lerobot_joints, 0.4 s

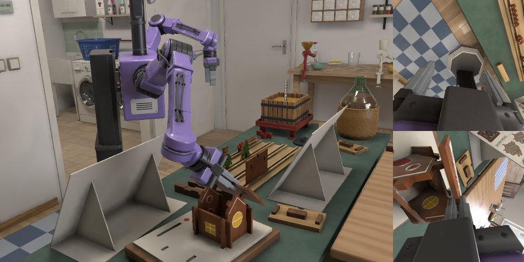R joints 155 56 -83 73 97 -96 150, 251 -773 185, 71 18 -69, 58 40 70, 8. L joints 154 46 41 122 -28 -87 77, 424 164 309, 0 -1 -100, -1 -100 1, 94. Torso joints 703. Camera -14 -1664 625, 18 94 -29, 98 -20 -4
{"right_j1.pos": 154.9, "right_j2.pos": 55.5, "right_j3.pos": -83.4, "right_j4.pos": 72.6, "right_j5.pos": 96.9, "right_j6.pos": -96.3, "right_j7.pos": 150.2, "right_grip.pos": 8, "left_j1.pos": 154.0, "left_j2.pos": 46.4, "left_j3.pos": 40.7, "left_j4.pos": 122.1, "left_j5.pos": -27.5, "left_j6.pos": -87.5, "left_j7.pos": 77.0, "left_grip.pos": 100, "t1.pos": 703.2}

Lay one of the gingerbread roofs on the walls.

{"right_j1.pos": 154.9, "right_j2.pos": 56.3, "right_j3.pos": -83.6, "right_j4.pos": 72.1, "right_j5.pos": 97.0, "right_j6.pos": -96.4, "right_j7.pos": 149.7, "right_grip.pos": 8, "left_j1.pos": 154.0, "left_j2.pos": 46.4, "left_j3.pos": 40.7, "left_j4.pos": 122.2, "left_j5.pos": -27.5, "left_j6.pos": -87.4, "left_j7.pos": 77.0, "left_grip.pos": 100, "t1.pos": 703.3}
